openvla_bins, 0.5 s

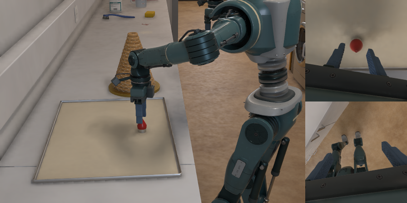R 273 -296 2001, 1 93 37, 57 -31 76, 110. L -39 52 1569, 1 93 37, 18 -36 91, 50. Base. Camera 689, -1 -93 -37

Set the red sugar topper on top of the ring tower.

128 128 128 128 128 128 255 128 137 131 128 128 128 116 128 128 128
